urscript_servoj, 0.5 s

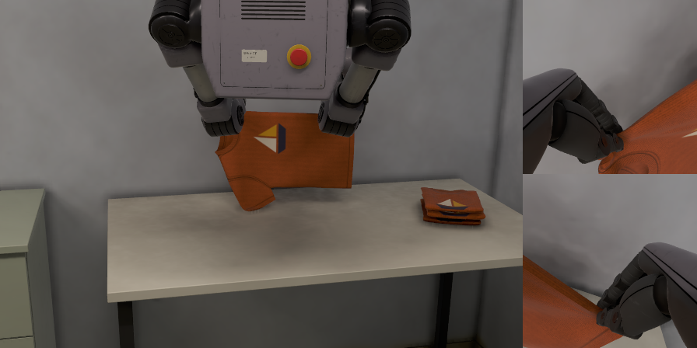R joints 37 -15 77 -15 -70 2, 690 -155 317, 14 1 -99, 99 2 14, 0, tips 14 37 125, 21 49 125, 5 51 126, -11 47 122, -28 48 109. L joints 35 -11 81 -12 -71 3, 682 195 317, 14 1 -99, -99 -2 -14, 0, tips 15 -37 125, 21 -51 126, 5 -51 126, -11 -47 122, -28 -49 110. Torso joints 618. Base. Camera -1413 -126 730, 95 11 -28, 11 -99 1
servoj([0.6461, -0.2563, 1.3463, -0.2542, -1.2150, 0.0431]) # right
rq_move(255) # right
set_thumb([0.014, 0.037, 0.125]) # right
set_index([0.021, 0.049, 0.125]) # right
set_middle([0.005, 0.051, 0.126]) # right
set_ring([-0.011, 0.047, 0.122]) # right
set_little([-0.028, 0.048, 0.109]) # right
servoj([0.6179, -0.1889, 1.4115, -0.2166, -1.2454, 0.0519]) # left
rq_move(255) # left
set_thumb([0.015, -0.037, 0.125]) # left
set_index([0.021, -0.051, 0.126]) # left
set_middle([0.005, -0.051, 0.126]) # left
set_ring([-0.011, -0.047, 0.122]) # left
set_little([-0.028, -0.049, 0.110]) # left
set_torso([0.618])
set_base([0.000, 0.000, 0.0000])

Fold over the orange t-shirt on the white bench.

servoj([0.7405, -0.2559, 1.3269, -0.2557, -1.2636, 0.0450]) # right
set_thumb([0.020, 0.070, 0.109]) # right
set_index([0.019, 0.031, 0.116]) # right
set_middle([0.005, 0.040, 0.121]) # right
set_ring([-0.010, 0.048, 0.122]) # right
set_little([-0.028, 0.049, 0.109]) # right
servoj([0.7146, -0.1870, 1.3898, -0.2148, -1.2988, 0.0529]) # left
set_thumb([0.019, -0.071, 0.109]) # left
set_index([0.019, -0.031, 0.116]) # left
set_middle([0.005, -0.041, 0.121]) # left
set_ring([-0.010, -0.048, 0.122]) # left
set_little([-0.029, -0.049, 0.110]) # left
set_base([0.000, 0.000, 0.0001])
